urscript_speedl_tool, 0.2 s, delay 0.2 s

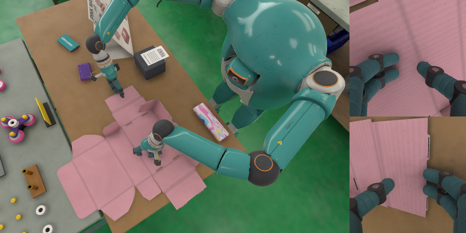R -207 850 500, 26 90 -36, -51 44 73, 37, tips 0 -26 145, 12 28 147, -12 28 146. L -74 854 220, -31 95 -7, -93 -32 -19, 23, tips 0 21 145, 12 -19 146, -12 -19 146. Base. Camera 1678, 5 91 41, 100 -5 0

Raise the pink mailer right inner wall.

speedl(in_tool([-0.001, -0.004, -0.008, 0.09, -0.03, -0.02]), a=5) # right
rq_move(209) # right
set_thumb([0.000, 0.000, 0.000]) # right
set_index([0.000, -0.009, 0.003]) # right
set_middle([0.000, -0.011, 0.002]) # right
speedl(in_tool([0.000, 0.000, 0.000, 0.00, 0.00, 0.00]), a=5) # left
rq_move(167) # left
set_thumb([0.000, 0.000, 0.000]) # left
set_index([0.000, 0.000, 0.000]) # left
set_middle([0.000, -0.009, 0.002]) # left
set_base([0.000, 0.000, 0.00])
